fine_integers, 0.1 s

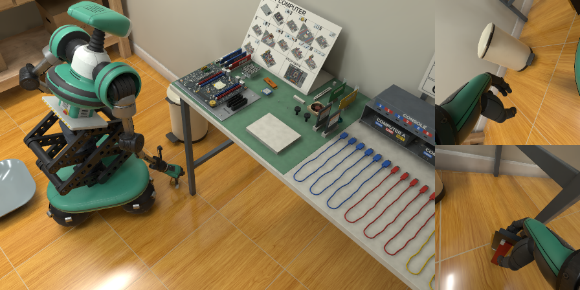R 360 -203 107, 14 31 -94, 74 -66 -10, 50, tips 15 14 124, 23 80 125, 6 80 125, -10 40 66, -22 39 60. L 292 276 304, 25 29 -92, -88 47 -9, 33, tips 15 -23 125, 23 -71 125, 6 -71 126, -10 -40 66, -21 -39 60. Base. Camera -439 -1462 1964, 45 50 -74, 73 -68 -1
36033,-20254,10746,-26462,-11564,-3797,5012,1489,1440,12439,2342,7953,12532,631,7952,12534,-980,4023,6612,-2162,3931,5994,29159,27637,30368,-14384,23522,1665,3335,1500,-2271,12468,2334,-7090,12541,643,-7122,12581,-970,-4029,6587,-2131,-3869,5969,0,0,0

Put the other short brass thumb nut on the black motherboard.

36304,-20342,10713,-26464,-11561,-3795,4387,1489,2040,12439,2342,7653,12532,631,7652,12534,-980,4023,6512,-2062,3931,5894,29186,27634,30356,-14386,23521,1665,3297,1512,-2259,12470,2331,-7095,12539,641,-7127,12578,-973,-4037,6563,-2110,-3872,5975,-4,25,3
